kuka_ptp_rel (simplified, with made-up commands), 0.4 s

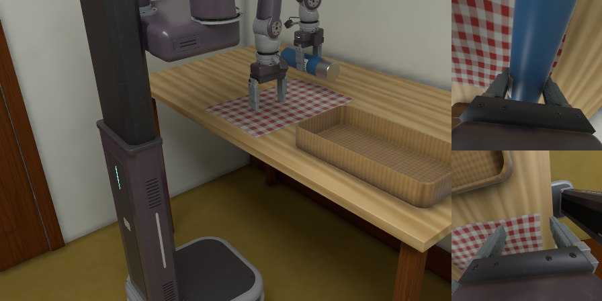R joints -9 13 82 95 0 -10 -82, 241 -164 114, -1 0 -100, -100 0 1, 91. L joints -22 69 23 45 0 42 -68, 544 -7 120, 0 0 -100, 100 0 0, 66. Torso joints 903. Base. Camera -561 -1194 665, 46 75 -48, 83 -56 -6

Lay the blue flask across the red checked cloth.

L: PTP_REL {A1 0.00, A2 0.11, A3 -0.07, A4 -0.09, A5 0.00, A6 0.07, A7 -0.01}
L: GRIP(56.0)
SET_base({forward 18.8, left -6.7, turn_left 0.43})
